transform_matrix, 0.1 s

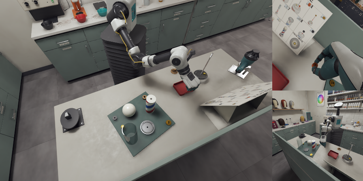R 602 -457 199, 10 12 -99, 87 -48 3, 2, tips 15 34 124, 16 57 125, 6 45 63, -10 42 56, -22 42 51. Base. Camera 470 -988 841, -22 52 -82, 94 34 -4
matrix: 0.474 0.874 0.101 0.602 0.866 -0.484 0.122 -0.457 0.156 0.030 -0.987 0.199; gripper: 0.002; thumb: 0.015 0.034 0.124; index: 0.016 0.057 0.125; middle: 0.006 0.045 0.063; ring: -0.010 0.042 0.056; little: -0.022 0.042 0.051
base: 0.000 0.000 0.000

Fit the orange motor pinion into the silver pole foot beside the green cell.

matrix: 0.541 0.834 0.108 0.625 0.828 -0.551 0.102 -0.392 0.145 0.034 -0.989 0.194; gripper: 0.000; thumb: 0.017 0.049 0.118; index: 0.018 0.042 0.119; little: -0.021 0.042 0.051
